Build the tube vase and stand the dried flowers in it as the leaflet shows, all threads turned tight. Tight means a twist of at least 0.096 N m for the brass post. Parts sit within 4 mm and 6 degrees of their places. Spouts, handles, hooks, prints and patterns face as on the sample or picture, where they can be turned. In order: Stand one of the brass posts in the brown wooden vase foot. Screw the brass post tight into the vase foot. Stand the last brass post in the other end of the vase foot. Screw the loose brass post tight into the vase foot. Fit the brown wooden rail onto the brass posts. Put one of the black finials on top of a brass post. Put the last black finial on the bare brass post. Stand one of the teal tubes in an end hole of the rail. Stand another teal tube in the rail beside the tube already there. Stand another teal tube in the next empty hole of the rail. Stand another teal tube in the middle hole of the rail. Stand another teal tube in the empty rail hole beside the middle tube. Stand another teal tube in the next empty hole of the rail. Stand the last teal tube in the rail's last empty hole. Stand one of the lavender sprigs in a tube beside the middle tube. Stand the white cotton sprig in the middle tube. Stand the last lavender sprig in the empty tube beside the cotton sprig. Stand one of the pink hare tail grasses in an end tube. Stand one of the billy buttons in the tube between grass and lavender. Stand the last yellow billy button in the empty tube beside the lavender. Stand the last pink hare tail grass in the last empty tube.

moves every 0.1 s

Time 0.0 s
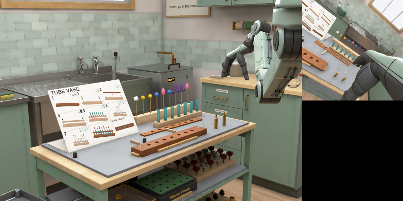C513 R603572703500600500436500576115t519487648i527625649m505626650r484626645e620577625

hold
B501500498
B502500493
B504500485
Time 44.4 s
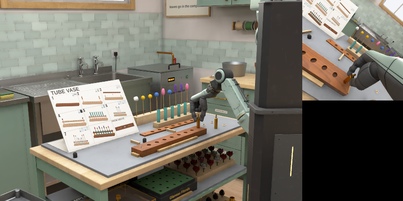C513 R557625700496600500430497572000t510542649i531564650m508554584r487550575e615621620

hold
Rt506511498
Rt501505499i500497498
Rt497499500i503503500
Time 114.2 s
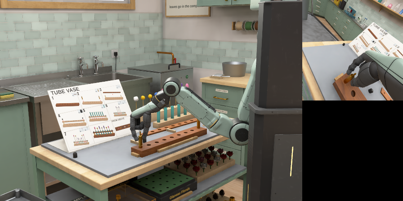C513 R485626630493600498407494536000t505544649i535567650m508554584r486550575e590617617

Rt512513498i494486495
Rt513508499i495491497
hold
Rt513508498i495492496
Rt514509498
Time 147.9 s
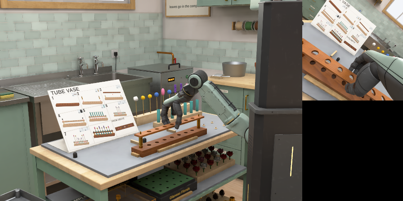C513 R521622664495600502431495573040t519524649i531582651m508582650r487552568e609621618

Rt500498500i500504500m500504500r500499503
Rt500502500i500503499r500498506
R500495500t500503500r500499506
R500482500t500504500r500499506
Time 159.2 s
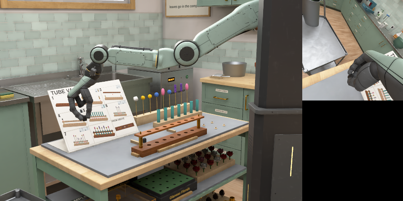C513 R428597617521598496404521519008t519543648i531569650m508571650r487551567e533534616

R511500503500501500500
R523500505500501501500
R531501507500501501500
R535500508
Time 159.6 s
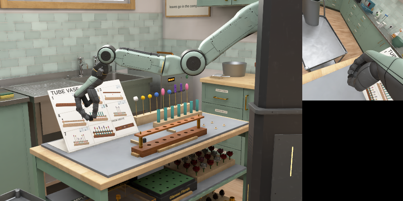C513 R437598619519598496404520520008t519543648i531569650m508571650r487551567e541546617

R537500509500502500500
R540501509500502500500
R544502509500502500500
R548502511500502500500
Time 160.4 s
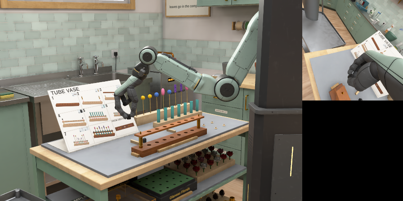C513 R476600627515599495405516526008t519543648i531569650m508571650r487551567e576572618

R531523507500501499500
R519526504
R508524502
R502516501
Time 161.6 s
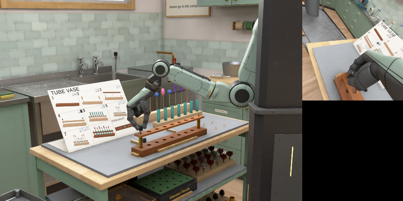C513 R486613629514599493405516527008t519542648i531569650m508571650r487551567e589577618

R500505500
R500505500
R500506500
R501506500
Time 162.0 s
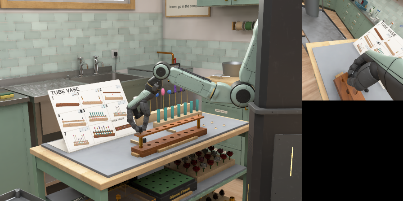C513 R486615629513599493405514527008t519542648i531569650m508571650r487551567e590577618

R501507500
R501508500
R501509500
hold
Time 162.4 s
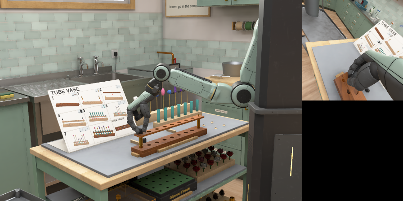C513 R486617629512599493405514527008t519542648i531569649m508571649r487551567e591578618

hold
R501502500t501510497i499495498m500494498
R500500500t500504499i499498499m500498499
R499499500t500499500i499500500m500500499
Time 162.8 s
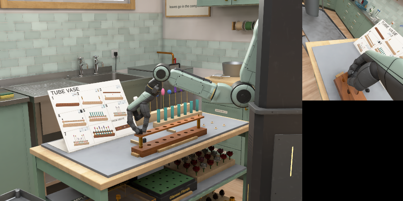C513 R486617629513599493405514527009t519542648i531569649m509571650r487551567e591578618

R500497500i500501500m500501500
R500493500502500503500m500501500
R501490499504500507500t500499500i500501500m500501500
R502489499505500508500
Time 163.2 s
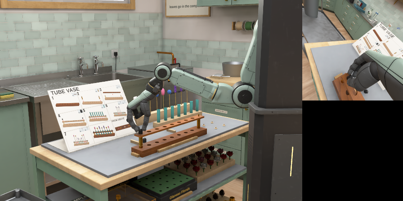C513 R485615630510599495404511527011t519541649i531570649m509572650r487551567e593578617

R501490499504500508500t500499500i500502500r500499504
R500495499503500505500i500502500r500498506
Rr500499508
Rr500499507
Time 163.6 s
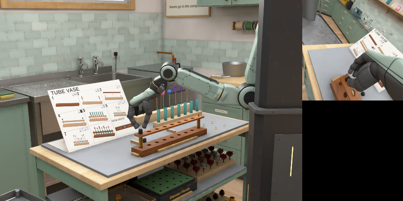C513 R485612629501600501404500527014t519540649i531572650m509573649r487550573e597579616

Rr500499506
Rt500501500i500499500m500499500r500499504
Rt500505500i500496500m500496500
R501500500499500501500r500500501
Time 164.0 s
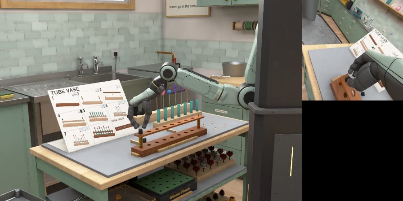C513 R485612629501600500404501527011t519541649i531571650m509572650r487548579e597579616

Rt500504500i500496500m500496500
R501501501t500504500i500496500m500495500
R500503500t500504500i500496500
R500505500t500504500i500495500m500495500
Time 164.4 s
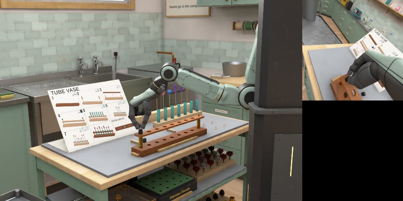C513 R485613629500600500404500527000t519547649i531566650m509566650r487549579e598579616

R501506500i500497500m500499500
R501508500t501505498i499498499m499498499r500500499
R502512499r500500498
R502514499
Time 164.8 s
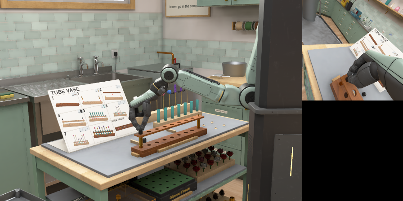C513 R485614629499600500404499527000t520548648i530563649m508565649r487549579e599579616

Rt500505498m500497499r500500498
R501513499t500506498i500498499m500496499r500500498
Rt499505499i500499500
hold
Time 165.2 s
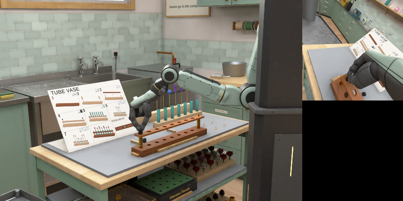C513 R486614630499600500404499528000t521549648i530563649m507565649r487549576e599580616

R501510499t499506498i500499499r500501499
R501499499t499501499i500502500m501501500r500501500
R500487500t499491501i501510501m501508501r500500502
R499478505499500499500t499484501i501514501m500513500r500499504
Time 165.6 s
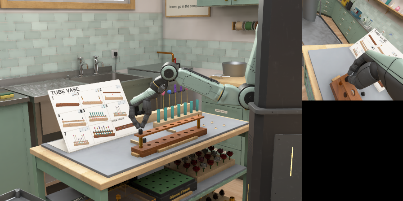C513 R486610630500600500404500527004t520546648i531569650m508569650r487549577e598580616

R501478512499502498500t499485502i500513501m500513501
R502494526499505496500t500491500
R502512539498507493500t500496500r500500501
R501521546497508492500m500501500
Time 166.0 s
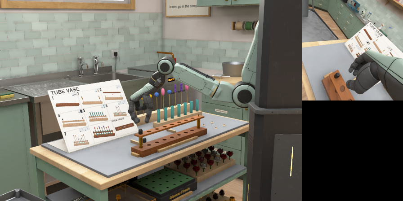C513 R487609640506600497406507534026t519534648i531579650m508579650r487548579e593578619

R501523548498509493500
R502523547498509493500
R503525544498509493500
R502531536499507495500
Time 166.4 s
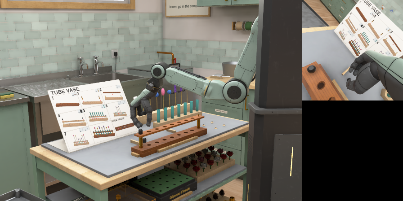C513 R489620661517598490413519545027t519533648i531579650m508579650r487548580e586575626

R501536526500505497500
R501533514500503498500
R501525505
R501514500
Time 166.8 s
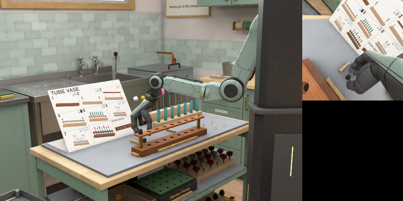C513 R489634668520597488416523549027t519533648i531579650m508579650r487548580e584574629

hold
hold
hold
R499505501501501501500t500502500i500497500m500498500
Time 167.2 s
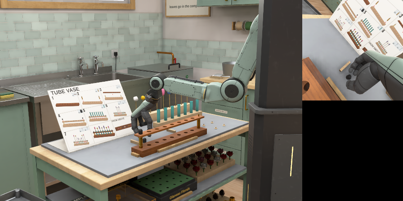C513 R489635668519598489416522549027t519533649i531579650m508579650r487548580e585575629

R499510501501501502500t500505500i500494500m500495500
R500511500i500493500m500495500
R500509500t500504500i500493500m500495500
R500507500t500504500i500493499m500495500
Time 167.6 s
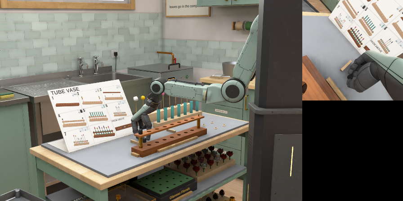C513 R489639668518598489416521550015t520538649i531571651m508573650r487548580e585575629

R499505500i500493499m500495500
Rt500504500i500494500m500495500
Rt500501500i499500500m500499500
Rt501507498i499499499m500498498r500500499
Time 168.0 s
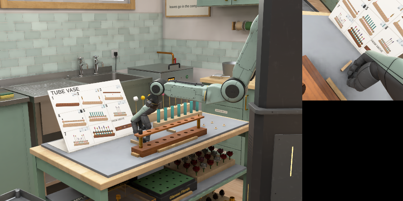C513 R489640668518598490416521550011t519539649i531567650m508571651r487548580e585575629

R501501500t501513496i499496498m500495497r500500496
Rt501516495i499493497m499493496
Rt501514496r500500496
R500493500t501514496i498493498m499491497r500500497
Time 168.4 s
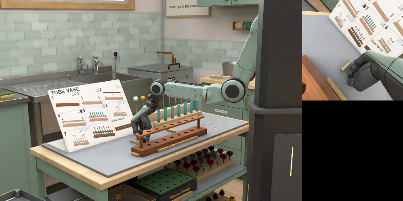C513 R489640668518598489416521550008t520541648i531567649m508571649r487548576e585575629

R500480500m500492497r500500497
R504468502i499493498r500500497
R512460506500502500500r500501497
R523462511500504500500
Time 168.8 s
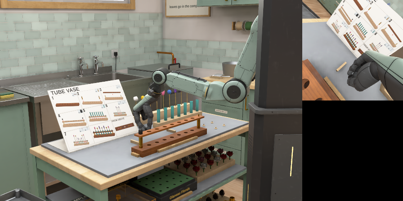C513 R492625670517598490417520552008t520542648i531566650m508570650r487549571e587575628

R534470516500505500500r500501497
R542478520501506500500
R545483521501506500500
R546485522500506500500r500501498
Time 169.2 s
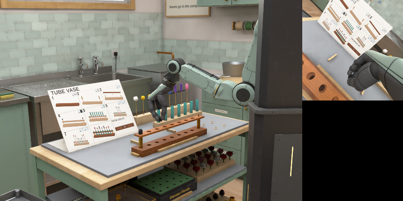C513 R511616678514598489421518559008t520542648i531566650m508570650r487550569e597579627

R546484522500507500500
R545484522500507499500
R545485522501507499500
R545485522501507500500
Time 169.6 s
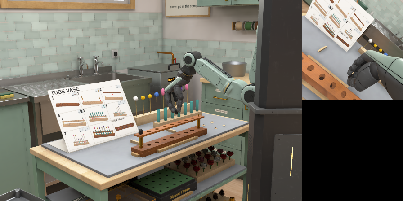C513 R531608687512599489428517567008t520542648i531566650m508570650r487551567e607580624

R546485521500507500500
R545486521500506499500
R544488522501506499500
R539497519501506500500
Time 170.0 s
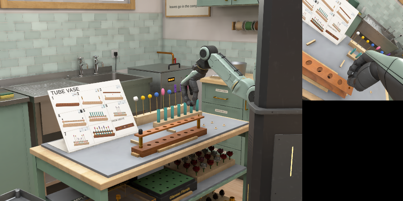C513 R550603696510599488435515574008t520542648i531566650m508570650r487551567e612581622

R529511514501505500500
R518520508
R508522504500501499500
R503517502
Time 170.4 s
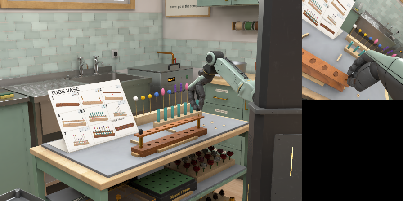C513 R557611699510599488437516576008t520542648i531566650m508570650r487551567e616581619

R500508500
hold
R500500500
hold
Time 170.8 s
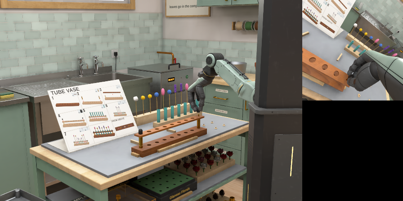C513 R557612699510599488437516576008t520542648i531566650m508570650r487551567e616581618

R501501499
R501502498501500499500
R501503497502500499500
R501504496
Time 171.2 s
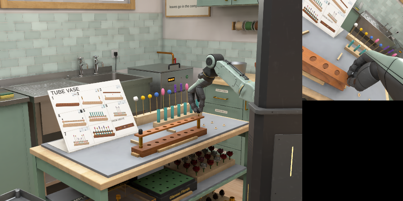C513 R557613698511599490438515577008t520542648i531566650m508570650r487551567e617582616

R501505498
R500505500
R500506500
R500506500
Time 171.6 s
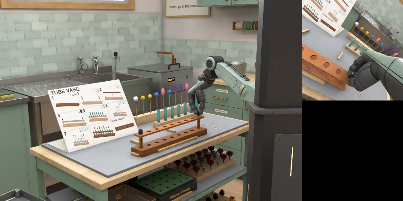C513 R557615698511599490438515577007t520542648i531566650m508570650r487551567e618582615

R500506500
R501507499
R501508499
R500508499
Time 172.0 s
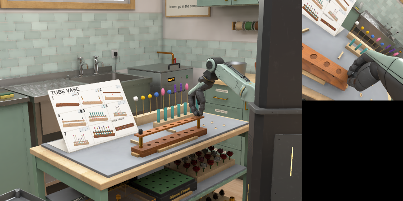C513 R557617698511599490438514577007t520542648i531566650m508570650r487551567e618582615

R500507499
hold
hold
R500502500t501508498i499497499m500496498r500501500
R500500501t500501500i500499500m500499500r500501500
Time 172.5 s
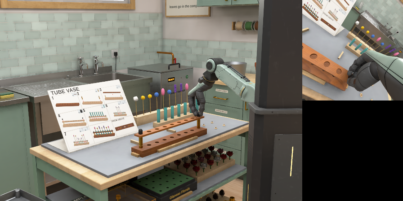C513 R557617698511599490438514577007t520541648i531566650m508570650r487551567e618582615

R500499501t500499500i500501500m500501500r500499500
R500498500r500499500
R501494500503500503500t500500499i500501500m500501500
R502489500506500506500t500499500i500501500m500501500
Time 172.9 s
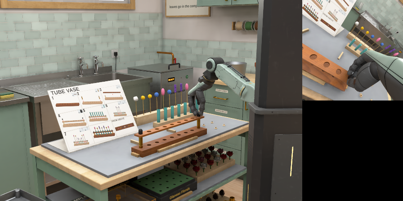C513 R557616698509599491437512577011t519539649i531567650m508572650r487550567e619582614

R503488500506500507500i500501500
R502490499506500507500i500502500r500500501
R501495499t500501500i500505500r500499506
Rt500501500
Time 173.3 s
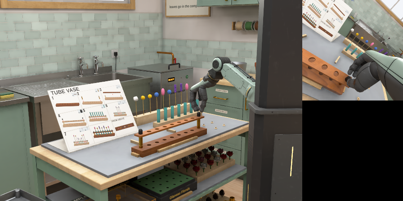C513 R558612698500600500437501577013t519539649i531569650m508573650r487550569e622581608

R499500501r500499507
Rr500499507
Rt500502500i499498500m500498500r500499506
R501500499t500505500i499495500m500494500
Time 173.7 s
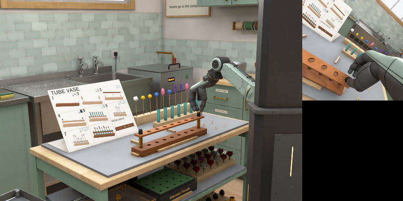C513 R558612699501600499437501577013t519540649i531572650m508572650r487548578e622581608

R500500499501500501500
R500501499t500505500i500495500m500494500
Rt500504500i500495500m500494500
R500502500t500504500i500495500
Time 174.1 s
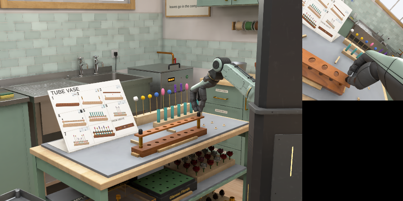C513 R558612698500600500437500577002t520545649i530567650m508566650r487548580e623581607

R500504501t500504500i500496500
R500507500t500503499i500498499m500498499
R500509499t501512496i499493498m500494497r500500498
R501512498t502524490i497488495m499489494r500500496
